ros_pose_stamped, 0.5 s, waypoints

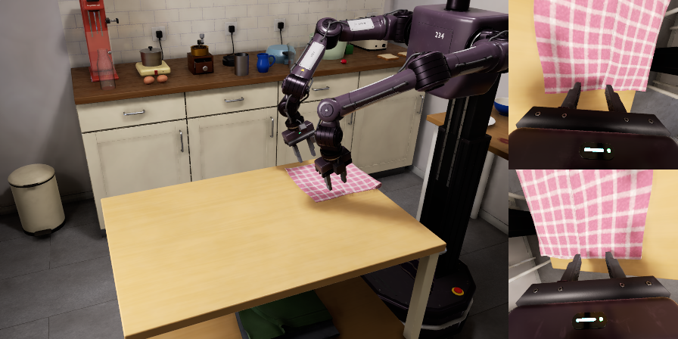R 518 -128 869, -31 15 -94, 95 -1 -31, 46. L 518 84 867, -31 -15 -94, -95 -1 32, 46. Base. Camera 1258 1172 1597, -33 -82 -47, -93 38 0
right_pose: {position: {x: 0.5179, y: -0.1277, z: 0.8694}, orientation: {x: -0.708, y: -0.684, z: 0.060, w: 0.163}}
right_gripper: {position: 0.0459}
left_pose: {position: {x: 0.5179, y: 0.0843, z: 0.8670}, orientation: {x: 0.707, y: -0.686, z: -0.061, w: 0.164}}
left_gripper: {position: 0.0461}
base: {forward: 0.0000, left: 0.0000, turn_left: 0.000}

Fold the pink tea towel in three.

right_pose: {position: {x: 0.5695, y: -0.1280, z: 0.8577}, orientation: {x: -0.710, y: -0.703, z: -0.001, w: 0.030}}
right_gripper: {position: 0.0570}
left_pose: {position: {x: 0.5704, y: 0.0830, z: 0.8553}, orientation: {x: 0.709, y: -0.705, z: 0.002, w: 0.031}}
left_gripper: {position: 0.0576}
